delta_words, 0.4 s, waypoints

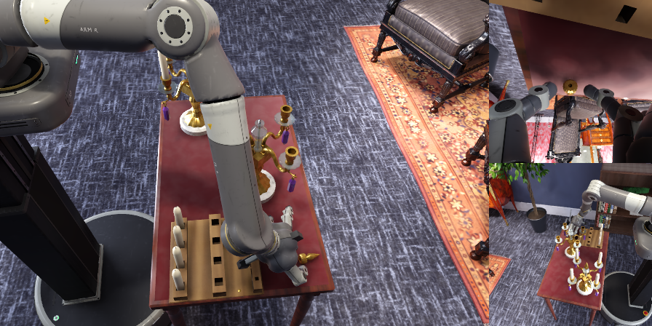R 153 885 405, 49 85 20, -28 -6 96, 42, tips 0 -33 176, 30 124 157, 0 31 178, -30 124 157. Base. Camera 917, 2 78 63, 100 -2 0

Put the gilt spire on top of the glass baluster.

R right 17 down 1 away 6 tipnear 8 ccw 1 tipleft 16 close 4t500501500i500501500m500499500r500501500 B500500500
